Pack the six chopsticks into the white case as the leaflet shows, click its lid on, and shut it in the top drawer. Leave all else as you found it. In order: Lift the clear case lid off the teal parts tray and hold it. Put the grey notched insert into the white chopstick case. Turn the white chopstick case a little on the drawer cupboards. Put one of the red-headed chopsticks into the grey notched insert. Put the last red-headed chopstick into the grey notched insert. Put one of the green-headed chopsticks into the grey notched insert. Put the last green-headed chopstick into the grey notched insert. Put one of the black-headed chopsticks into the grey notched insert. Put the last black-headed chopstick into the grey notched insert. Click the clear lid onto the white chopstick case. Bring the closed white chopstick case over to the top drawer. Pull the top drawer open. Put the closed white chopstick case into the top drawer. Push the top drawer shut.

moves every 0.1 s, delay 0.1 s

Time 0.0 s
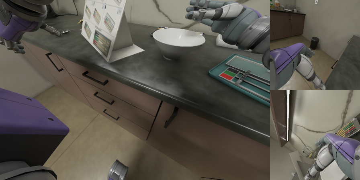C548 R540511328407494537537494593096t515488623i521606624m504606625r487607622e609535224 L421529329473570567589492544096t515512623i521394624m504394625r487393622e404472264 E531549

hold
R500499500 L500499500
R500496500e499497500 L500496500e499497500
R500491499e498494499 L500491499e498493500
R499487499e497489498 L499488499e498488501
R499485499e497483498 L499485500e498485502
R500481500e497478497 L500482500e498482502
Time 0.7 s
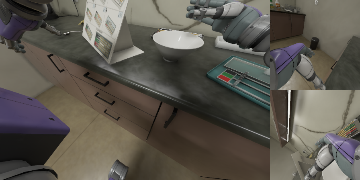C548 R541511329407494537537494593096t515488623i521606624m504606625r487607622e609534225 L421529330473569567589492544096t515512623i521394624m504394625r487393622e404472265 E531549

R500478500e497474497 L500479500e498480500
R500475500e497472498 L500476500e499479499
R500475500e497472498 L500476500e499479498
R500479500e497474498 L500478500e499480499
R500482500e497478498 L500481500501500500500e499481500
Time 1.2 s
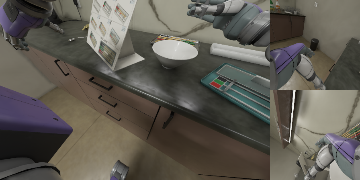C548 R542510332407494537537494593096t515488623i521606624m504606625r487607622e609531226 L423528332473569567589492544096t515512623i521394624m504394625r487393622e405472268 E531549

R501480500501500500500e497482499 L500481500e499481501
R501480500e496485499 L500480500e499481500
R500480500e496488500 L500480500e499481500
R500479501e496488501 L500479500e500480500
R500480501e496488501 L500480500e500480500
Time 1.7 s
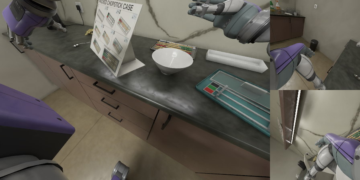C548 R544510334407494536537493593096t515488623i521606624m504606625r487607622e608533228 L425528335473569567589491544096t515512623i521394624m504394625r487393622e406472270 E531549

R500480500e496487500 L500480500e500481500
R500480500e497487500 L500480500e500481500
R500480500e496486500 L500480500e500481500
R500482500e497487500 L500481500e500481500
R500478500e497485500 L500479500e500481499
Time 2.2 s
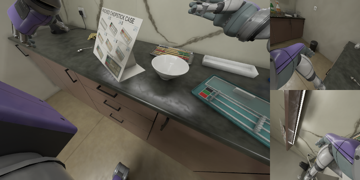C548 R545510336407494537537493593096t515488623i521606624m504606625r487607622e608537231 L426528337473569567589491544096t515512623i521394624m504394625r487393622e408473272 E531549

R500480500e497485500 L500480500e499481499
R500480500e497485500 L500480500e500481499
R500482500e496486500 L500481500e500482500
R500479500e496485500 L500479500e499480499
R500479500e496484500 L500480500e499480500
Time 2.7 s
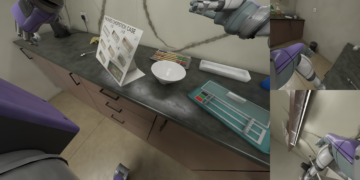C548 R546509338407494537537493593096t515488623i521606624m504606625r487607622e607539233 L427527339473569567589491544096t515512623i521394624m504394625r487393622e409473274 E531549

R500477499500500499500e496482500 L500478500500500499500e500479499
R500480499e496484499 L500480500e500479499
R500480500e495484499 L500480499e500479500
R500478500e494483500 L500479500e500478500
R499478500501500500500e494482499 L500479500e500477500
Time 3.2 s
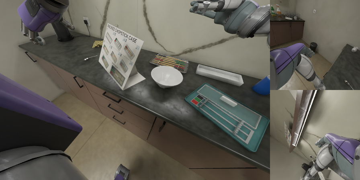C548 R548509341407494537537493593096t515488623i521606624m504606625r487607622e606542235 L429527341474569567589491544096t515512623i521394624m504394625r487393622e410473276 E531549

R499480500e493483499 L500479500e500477500
R500478499e492482498 L500478499501500500500e500477499
R500478499e491482498 L500479499e500476499
R500478500e490482499 L499479500e501475499
R500480500e489483498 L499480500e501477500
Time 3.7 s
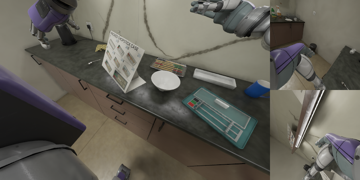C548 R551510345407494536537492593096t515488623i521606624m504606625r487607622e604546240 L432529346474569568589490544096t515512623i521394624m504394625r487393622e414473281 E531549

R500479500e487483498 L500479500e501476499
R500482500e485484498 L500481500e503476500
R501486501e483486497 L500484500e504477500
R501490502e482488497 L501488501499500500500e505480501
R500494502499500500500e486493499 L501493502e505486501
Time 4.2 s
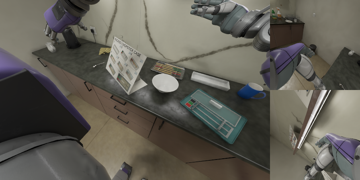C548 R556513354407494536537492593096t515488623i521606624m504606625r487607622e601550246 L436532354474569568589491544096t515512623i521394624m504394625r487393622e420474289 E531549

R501500502498500501500e492499500 L501498502499500501500e504493501
R502504502e497502501 L501500501
Re499500500
hold
hold
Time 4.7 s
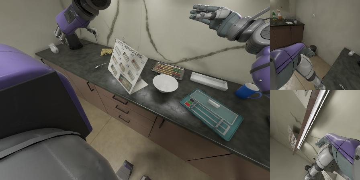C548 R558517357407494536537494593096t515488623i521606624m504606625r487607622e600553249 L439534358473569567589492544096t515512623i521394624m504394625r487393622e423475293 E531549

R499498500
E497500
E479500
E448500
E417500
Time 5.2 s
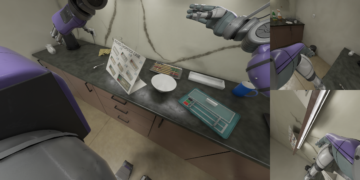C548 R548517361405494529530494595096t515488623i521606624m504606625r487607622e598553257 L429534352468569565586492551096t515512623i521394624m504394625r487393622e419475286 E527549

E400500
E403500
E428500
hold
hold
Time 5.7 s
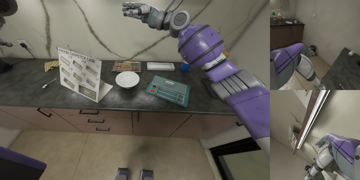C548 R486517369401494486486494599096t515488623i521606624m504606625r487607622e576553296 L382534310443569545555492583096t515512623i521394624m504394625r487393622e401475246 E501549

hold
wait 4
Rm500499500
Ri498500500m500485500r500492501
Ri496500500m500453485r500462496
Ri495500500m501444465r502437471
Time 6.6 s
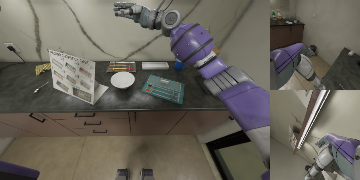C548 R483517368402494484484494599096t515488623i520606624m504598625r488602622e575553297 L381534307442569544554492584096t515512623i521394624m504394625r487393622e401475244 E500549

Ri496500500m502456453r502445450
Rm502481463r503470453
Rr501494471
Rm501498493
Rm500499498r500501495
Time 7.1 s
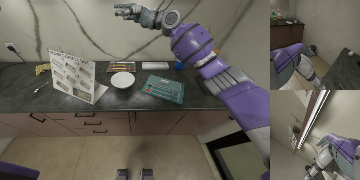C548 R483516368402494484484494599072t515488623i515605624m506544576r490540570e575553297 L381534307442569544554492584096t515512623i521394624m504394625r487393622e401475244 E500549

R501499500499500502500t500505501i500490501 L500503499500500498500t500495501i500505501m500506500r500506500
R502500501496500505500t500511501i500484501 L500509498501499496500t500489501i500511501m500511500r500511500
R503501504491500510500t500511501i500484501 L499520496502497492500t500489501i500512501m500512500r500512500
R506501507486500517500t500513500i500487500 L499533494504495486500t500487500i500512500m500512500r500512500
R512504511481501524500t500513500i500487500 L502545492506493480500t500488500i500511500m500512500r500512500
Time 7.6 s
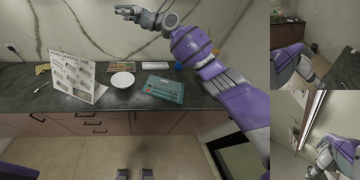C548 R484516370403481485484501599052t515498624i515589625m506543574r490541566e573558296 L381540306448573543550485585081t515501624i521406626m504405625r488404622e396479242 E500549

R518508516476502529500t500513500i500487500 L507555490508491475500t500488500i500511500m500512500r500512500
R524513520473502532500t500513500i500488500 L514561489509488472500t500487500i500511500m500512500r500512500
R529518523472503532500t500511500i500488500 L520561489509485471500t500488500i500512500m500512500r500512500
R533523524472504531500t500510500i500490500 L527557491509483470500t500490500i500512500m500512500r500512500
R537528525472505531500t500509500i500496500 L535554493509481469500t500491500i500511500m500511500r500510500
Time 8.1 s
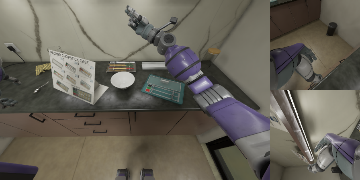C548 R498521380429431510477537590025t515517624i516570625m506543574r490541566e570572290 L389572301477585548515454588045t515483624i521424626m504423625r488423622e380502235 E500549

R540533524471505532500t500509500i500497500 L541549496509478468500t500493500i500506500m500505500r500505500
R541538523471505531500t501507499i501490498m500500499r500500499 L546543499509476467500t500497500i500503500m500503500r500503500
R542540520473505530500t499500500i500499500m500501500 L548535503508474468500t500501500i500501500
R542543517473506529500t500501500i499500500 L548528507507472468500t500496499i500504499m500503499
R541544514474506528500t501514497i501490497m500500499r500500499 L546520511505472469500t500498500i500501500m500501500
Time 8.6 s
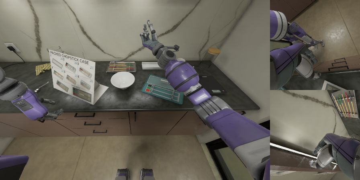C548 R522540394478420556455560567012t515526624i516563625m506544574r490541566e574578284 L414595301504581558447452570030t515477624i521432626m504431625r488431622e375516230 E500549

R539544510475506528500t500501500i499502500m500499500r500500501 L544512514504471470500t500495499i500502499
R540547507475506529500t500505499i500496499r500499500 L543507518502470470500t500500501i500498500
R539546503476507529500t499494502i499508502m500500501r500500501 L538501521501470471500t500501500
R538548499475507531500 L535497524500469471500
R537547495475507532500e516501490 L531493526498469471500
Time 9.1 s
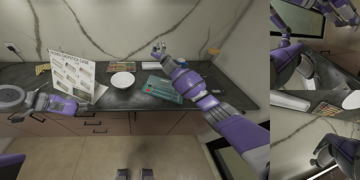C548 R545567399522455587429554546008t515530624i516562625m506543574r490540566e582579279 L437600310512574567403494524027t515474624i521433625m504432625r488431622e374528232 E500549

R536547491475508533500t500499500 L528489528497469470500
R533544487476509533500 L524486529496469471500
R530540484476509534500 L520484530495469471500
R527538480476509535500 L516482531494469471500
R523531478477509535500 L512480530493470472500
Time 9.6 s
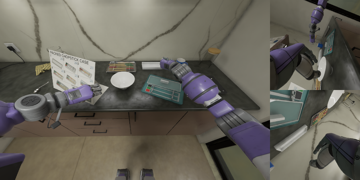C548 R565593392545520587411521541011t515528624i516565625m506543575r490540566e592578272 L451593325513573567418546466028t515475624i521432625m504432625r488431622e376544237 E500549

R519525475477509535500 L509480528492470472500
R515518473478508535500 L506482523493472475500
R512511470478508535500 L502484518494475479500
R509503468477508535500 L500487513495481484500
R506496466477508536500 L499492508497487489500
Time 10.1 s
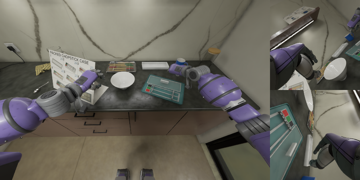C548 R573606376524577560418483555011t515528624i516565625m506543575r490540566e603574264 L455584337514576563472564429028t515475624i521432625m504432625r488431622e381559245 E500549

R503490467478506534500 L499496504498492495500
R501486471481504529500
R500486477485503522500
R500490485490502514500 L500500500501500500500
R500494492495501507500
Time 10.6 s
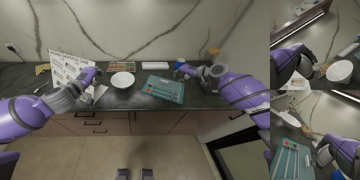C548 R572601360482594529439466571011t515528624i516565625m506543575r490540566e609570258 L454583339513577562484564425028t515475624i521432625m504432625r488431622e382562246 E500549

R499497497498500503500
R500499500
hold
hold
B502498500
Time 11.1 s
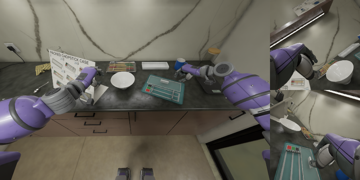C548 R572600358478594526440466572011t515528624i516565625m506543575r490540566e609570257 L454583339513577563484564425028t515475624i521432625m504432625r488431622e383562246 E500549

B506493500
B513487501
B519480501
B524474501
B528470501
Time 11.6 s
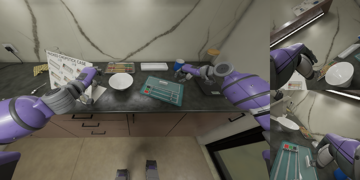C548 R572600358478594526440466572011t515528624i516565625m506543575r490540566e611570259 L455583339514576563484565425028t515475624i521432625m504432625r488431622e385562248 E500549

L501500501 B531468501
B532466501
B531467501
B527471502
B524474501
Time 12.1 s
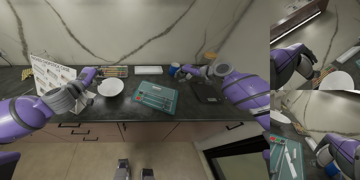C548 R572600358478594526440466572011t515528624i516565625m506543575r490540566e610570258 L454583339513577563484564425028t515475624i521432625m504432625r488431622e383562247 E500549

B519480501
B513487501
B506494500
hold
hold
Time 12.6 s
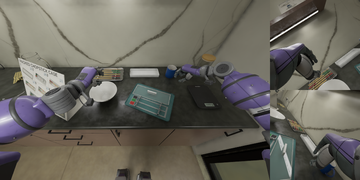C548 R572600358478594526440466572011t515528624i516565625m506543575r490540566e609570257 L454583339513577563484564425028t515475624i521432625m504432625r488431622e382562245 E500549

hold
hold
L511503504497501501500
L522506506495501501500
L534509509492502502500
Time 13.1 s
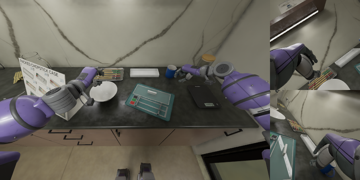C548 R572600358478594526440466572011t515528624i516565625m506543575r490540566e609570258 L457583340513578561483562424028t515475624i521432625m504432625r488431622e386566250 E500549

L542512512490503502500
L548513514488504503500
L549514513488504503500e540515544
L551514513488504503500e543510543
L549515513488503504500
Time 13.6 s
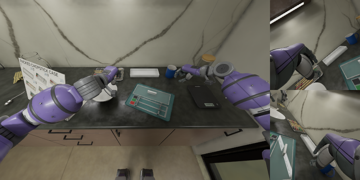C548 R572600358478594526440466572011t515528624i516565625m506543575r490540566e609570257 L481591345512589543476545414028t515475624i521432625m504432625r488431622e406576272 E500549

L549515513488503504500
L549516513489504503500
L548517514489504503500
L547518513489503504500
L548519513489503504500e551492522
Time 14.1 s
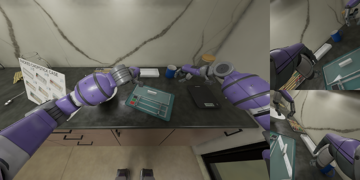C548 R572600358478594526440466572011t515528624i516565625m506543575r490540566e609570257 L508600352507597521467522408028t515475624i521432625m504432625r488431622e433577288 E500549

L548521513489503504500e551489518
L547524513490503504500
L542527512491503503500
L528529508494502502500
L515530505497501501500e521498499
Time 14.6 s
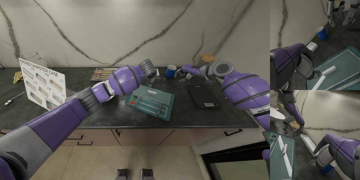C548 R572600358478594526440466572011t515528624i516565625m506543575r490540566e609570257 L532613358500600501461501408028t515475624i521432625m504432625r488431622e460572294 E500549

L505527502e507497501
L501519501e500497502
L499511501e498499501
hold
hold
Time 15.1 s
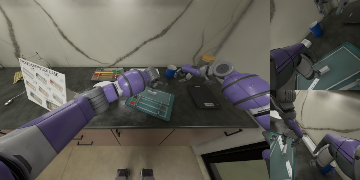C548 R572600358478594526440466572011t515528624i516565625m506543575r490540566e609570257 L534624358500600500461500408028t515475624i521432625m504432625r488431622e462571294 E500549

L500500500
L500502500
L499508499
L498515499
L498518500e501502499
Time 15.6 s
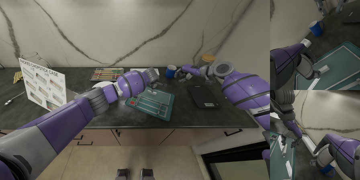C548 R572600358478594526440466572011t515528624i516565625m506543575r490540566e609570257 L534627358500600500461500408028t515475624i521432625m504432625r488431622e462572294 E500549

L499517500e501498501
L499514500e501497501
L500510499e501498501
L500506500
hold
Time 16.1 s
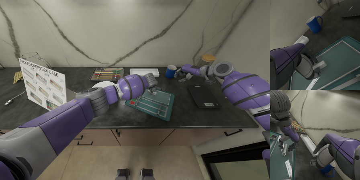C548 R572600358478594526440466572011t515528624i516565625m506543575r490540566e609570257 L534634358500600500461500408028t515475624i521432625m504432625r488431622e463571294 E500549

L500500500
Lt500498500i500502500m500503500r500503500
Lt500496500i500504500m500505500r500505500
Lt500496500m500505500r500505500
Lt500496500i500504500m500505500r500505500
Lt500496500i500504500m500505500r500505500
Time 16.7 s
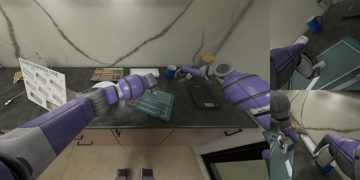C548 R572600358478594526440466572011t515528624i516565625m506543575r490540566e609570257 L534634358500600500461500408020t515471624i521436625m504437625r488436622e463571294 E500549

Li500504500m500505500r500505500
Lt500497500i500504500m500505500r500505500
Lt500496500i500504500m500505500r500505500
Li500504500m500506499r500505500
Lt500501500i500504500m500500499r500505500
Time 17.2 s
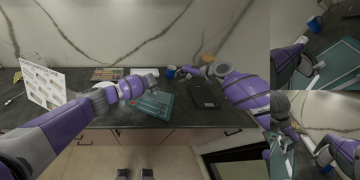C548 R572600358478594526440466572011t515528624i516565625m506543575r490540566e609570257 L534634358500600500461500408010t515468625i521442625m504443626r488443622e463571294 E500549

Li500504500r500500499
Li500505500
Lt500496499i500501500m500501500r500501499
Lt500489497i500503498m500503499r500501500
Lt501483495i499506497m500504499
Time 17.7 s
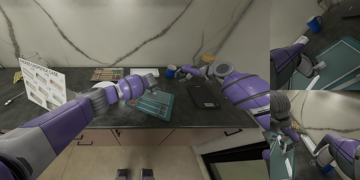C548 R572600358478594526440466572011t515528624i516565625m506543575r490540566e609570258 L534634358500600500461500408010t515469625i521445626m504444625r487445621e463571294 E500549

Lt501481494i499509496m500505498r500502499
hold
Li500510496
hold
hold
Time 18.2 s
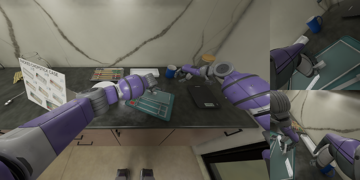C548 R572600358478594526440466572011t515528624i516565625m506543575r490540566e609570257 L534634358500600500461500408007t515467624i521444625m504445625r487445621e463571294 E500549

L500489500
L500477500
L500469500
L499468500
L492466502502498499500
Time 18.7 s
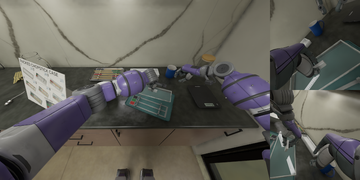C548 R572600358478594526440466572011t515528624i516565625m506543575r490540566e609570257 L533622358500600500461500408007t515467624i521444625m504445625r487445621e459568296 E500549

L482466504504495498500e476490506
L468469507507492498500e465493504
R497500500 L459472509510490497500e459497500
R489502498498497500500 L454476509511489497500e458500495
R478503496496494500500 L454477510511489497500e462500493
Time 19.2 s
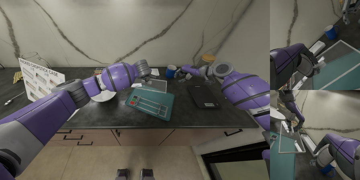C548 R570600358477594525439466572011t515528624i516565625m506543575r490540566e609570258 L516606362504599516475516404007t515467624i521444625m504445625r487445621e441565297 E500549

R465507493493491501500 L452479511511488498500e463500491
R455510492490489501500 L452482510511488498500e467500490
R450510491489488500500 L451480510512488499500e468499489
R448511491490487500500 L451481511512488500500e471499488
R447513490489487500500 L451483511512487500500e474500488
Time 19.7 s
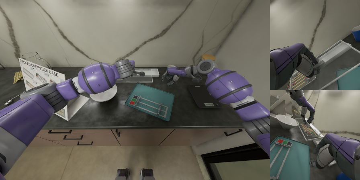C548 R546606353474596504425477563011t515528624i516565625m506543575r490540566e600573269 L490595369501593538498538407007t515467624i521445625m504445625r487445621e422565292 E500549

R449512491490488500500 L453483511512488500500e477499488
R450515491490489499500 L453484511512488501500e479499489
R448516491489488499500 L452483511513487502500e481498489
R450519491490489498500 L455486510511488502500e484498490
R453522492491490498500 L461487509510490502500e487498492
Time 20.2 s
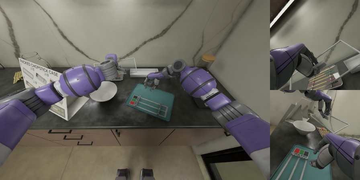C548 R519614347477595479413490548011t515528624i516565625m506543575r490540566e582576282 L464585376489582557517558420007t515467624i521445625m504445625r487445621e411564285 E500549

R466529493493493499500 L471491506508492502500e492499494
R482530496497496499500 L481494504505495502500
R494525498 L491496503
R499521499500500500500 L498500501500499501500
R500511501
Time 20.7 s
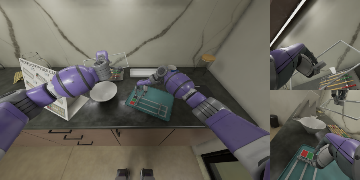C548 R509628345481594471409494542011t515528624i516565625m506543575r490540566e571579285 L454582378482577562522564427007t515467624i521445625m504445625r487445621e408564284 E500549

hold
hold
hold
R501509499
R501517498
R500519498500499500500
